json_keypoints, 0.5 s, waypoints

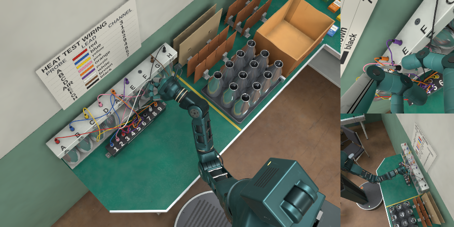R 608 -267 334, 85 -8 -52, -52 3 -85, 23, tips 0 29 103, 14 8 138, -13 7 135. Base. Camera 204 224 1505, 21 -33 -92, -84 -54 1
{"arm": {"points": [505.8, -257.0, 396.0, 618.9, -267.1, 351.8, 596.7, -266.0, 315.3], "thumb": [0.0, 28.5, 103.4], "index": [13.7, 7.9, 137.8], "middle": [-12.6, 7.3, 134.6]}, "base": [0.0, 0.0, 0.000]}

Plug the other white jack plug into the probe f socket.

{"arm": {"points": [557.8, -300.9, 371.3, 667.8, -321.2, 325.7, 654.1, -319.9, 300.9], "thumb": [0.0, 29.0, 104.0], "index": [1.7, 1.5, 128.8], "middle": [-4.6, 2.8, 128.5]}, "base": [0.0, 0.0, 0.001]}
